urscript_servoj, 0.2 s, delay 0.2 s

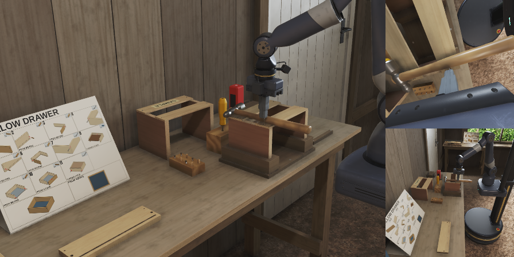R joints -24 22 96 -1 61 114, 422 158 206, 1 0 -100, -100 1 -1, 0. Torso joints 513. Base. Camera -401 1343 714, 65 -67 -36, -73 -68 -3
servoj([-0.4142, 0.3916, 1.6766, -0.0088, 1.0612, 1.9978])
rq_move(255)
set_torso([0.513])
set_base([0.000, 0.000, 0.0000])

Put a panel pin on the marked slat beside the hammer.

servoj([-0.4123, 0.4102, 1.6942, -0.0057, 1.0315, 1.9955])
set_torso([0.512])
